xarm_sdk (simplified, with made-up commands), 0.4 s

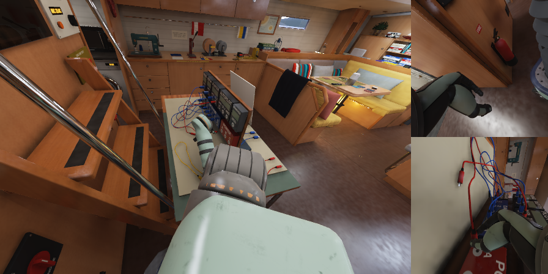R 164 -704 906, -56 -37 -74, 55 -83 0, 3, tips 11 28 105, 13 48 106, 5 37 55. L 130 338 538, 0 0 -100, -99 17 0, 13, tips 13 -21 105, 13 -57 105, 5 -37 62. Base. Head -72 40. Camera 61 -82 1415, 17 -73 -66, -95 -30 8
right.set_servo_cartesian([164.1, -703.6, 906.4, -179.9, 42.5, 33.5])
right.set_gripper_position(28)
right.move_thumb(10.6, 27.6, 104.7)
right.move_index(13.2, 48.5, 106.0)
right.move_middle(5.4, 37.4, 55.3)
left.set_servo_cartesian([130.1, 338.3, 537.9, -179.9, -0.1, -99.9])
left.set_gripper_position(135)
left.move_thumb(13.0, -21.5, 104.9)
left.move_index(12.7, -57.1, 105.4)
left.move_middle(4.8, -36.7, 62.3)
base.move(0.0, 0.0, 0.0)
head.move(-72.4, 40.3)

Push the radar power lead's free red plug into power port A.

right.set_servo_cartesian([162.6, -705.4, 906.4, -180.0, 42.5, 33.4])
right.set_gripper_position(0)
right.move_thumb(11.6, 34.8, 102.7)
right.move_index(14.3, 41.4, 103.7)
right.move_middle(5.4, 37.4, 55.4)
left.move_thumb(12.6, -21.3, 104.9)
left.move_index(12.6, -56.8, 105.4)
left.move_middle(4.7, -36.8, 62.5)
base.move(0.1, 0.0, 0.0)
